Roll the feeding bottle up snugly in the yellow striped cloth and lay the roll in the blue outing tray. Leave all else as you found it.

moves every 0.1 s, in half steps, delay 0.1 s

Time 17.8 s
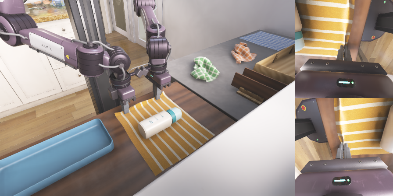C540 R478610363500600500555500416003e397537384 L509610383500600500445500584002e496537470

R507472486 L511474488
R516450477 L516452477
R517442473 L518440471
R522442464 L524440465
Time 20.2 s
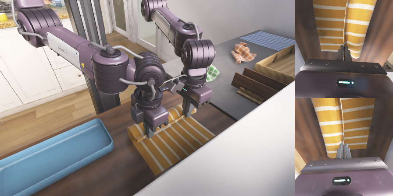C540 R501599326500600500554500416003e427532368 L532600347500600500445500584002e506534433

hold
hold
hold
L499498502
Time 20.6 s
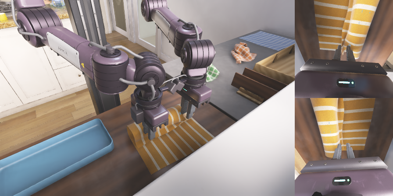C540 R501599326500600500554500416016e427532368 L532600347500600500445500584016e507534433

R497492501 L500492500
R500484500 L500482500
R502472501 L505470503
R505462503498500499500 L511462512
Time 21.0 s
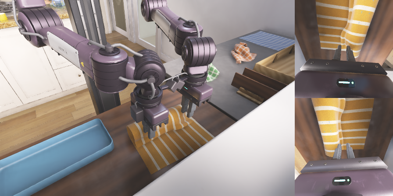C540 R501597326500600500554500416016e427532369 L532597347500600500445500584016e506534433

R511464512489500495500 L519464533
R516472523479500488500 L526470554
R516482533475500483500 L534478574
R519488540474500482500 L536484586
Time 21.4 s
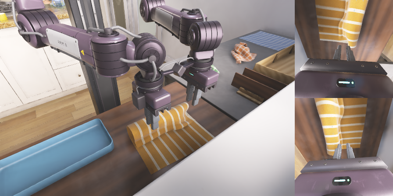C540 R503591328505600492554491416016e424533371 L537591353500600500445500584016e505535438

R519492543474500482500 L538490589
R519494540477500484500 L538490582
R509498526487500491500 L523494550
hold
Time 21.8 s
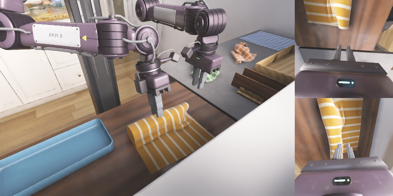C540 R508589337517595473551468420016e411533363 L545588372500600500445500584016e500538450

hold
L498498499
hold
hold
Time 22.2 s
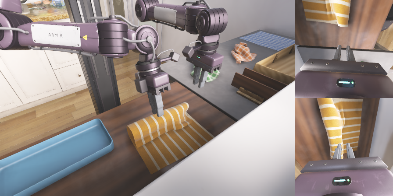C540 R508589338518594472551466421016e410532362 L546588373500600500445500584016e500538451

L496498502
hold
hold
hold
R503504517498500499540
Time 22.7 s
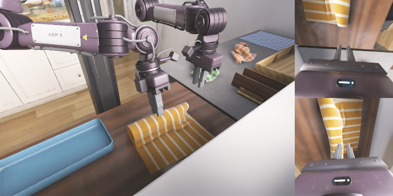C540 R508589338518594472551466421016e410532362 L546587374500600500445500584016e500538451

R507510532498500499540
R508510535500500500540
R508514535500500500540
R505534521500500500540
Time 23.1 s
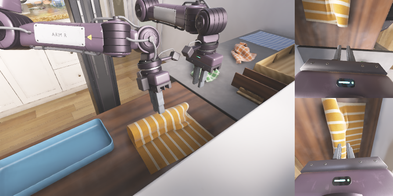C540 R509591343518594471551466421017e411532362 L546587374500600500445500584016e500538451

R503552502500500500540
R503554492500500500539
R505544489
R509526484
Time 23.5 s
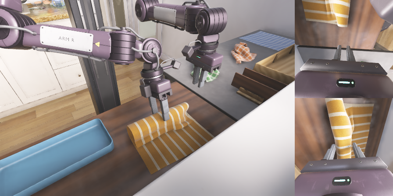C540 R510600345518594471551466421056e413531359 L546587374500600500445500584016e500538451

R513510482
R511494484
R510482485
R511470481
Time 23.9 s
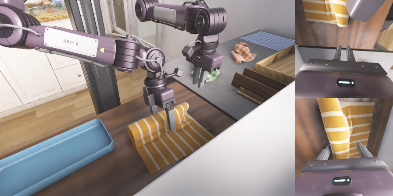C540 R513605342518594471551466421085e417530358 L546587374500600500445500584016e500538451

R513466477
R517464473
R517470473
R508494488
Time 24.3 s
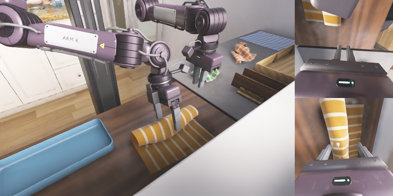C540 R517598336518594471551466421085e419529358 L546587374500600500445500584016e500538451

R498520503
R496536502
R501540496
R505528489
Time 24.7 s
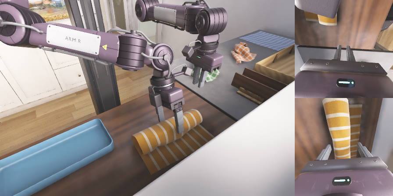C540 R518601335518594471551466421085e421529357 L546587374500600500445500584016e499538451

R509512487
R510496485
R507482486
R510470482
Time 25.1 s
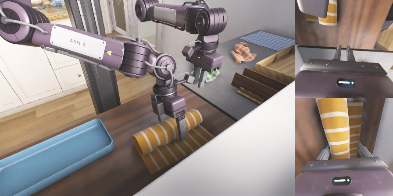C540 R520604331518594471551466421085e424527356 L546588374500600500445500584016e500538451

R513464477
R517466473
R518472474
R508494488
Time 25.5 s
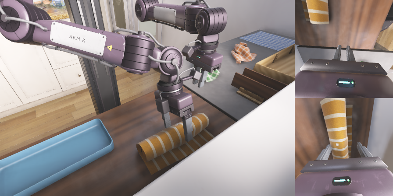C540 R523598326518594471551466421085e427526355 L546587374500600500445500584016e499538451

R496518502
R495534504
R499540497
R505528489
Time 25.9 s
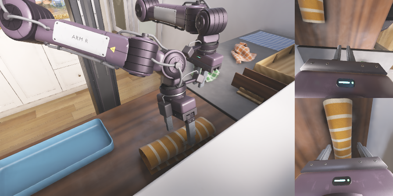C540 R524601325518594471551466421085e429525355 L546587374500600500445500584016e499538451

R510512485
R510494485
R509482487501500498500
R510472482
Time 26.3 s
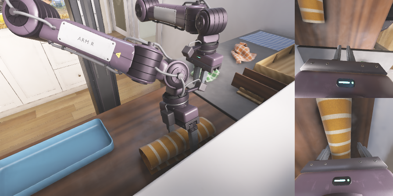C540 R526604322518594471551466421085e433523355 L546588374500600500445500584016e500538451

R513464477
R517462473
R515472474
R507494486
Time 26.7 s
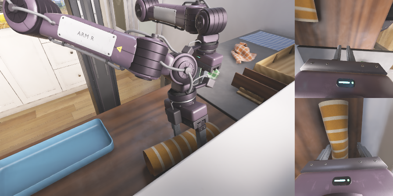C540 R529598317519594472551466421085e436521353 L546587374500600500445500584016e499538451

R498520503 L497498501
R494540505
R496548502
R498532499
